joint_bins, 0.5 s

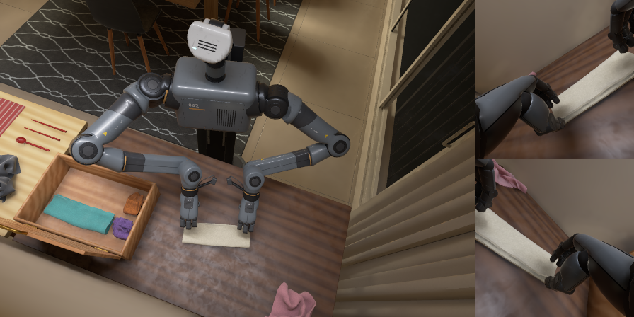R joints 75 54 -110 135 16 -79 119, 432 -49 887, 6 -1 -100, 100 -1 6, 32, tips 16 23 124, 26 71 125, 6 71 125, -15 71 121. L joints 19 68 -62 140 3 -72 83, 429 149 887, 6 -1 -100, -100 1 -6, 32, tips 17 -23 124, 26 -71 125, 6 -71 125, -15 -71 121. Torso joints 682. Base. Camera 752 59 2074, -45 4 -89, -6 100 8

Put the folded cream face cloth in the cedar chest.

117 114 113 106 93 127 143 94 128 128 128 128 128 128 128 128 128 128 128 128 116 115 117 103 84 145 140 92 128 128 128 128 128 128 128 128 128 128 128 128 128 128 128 128
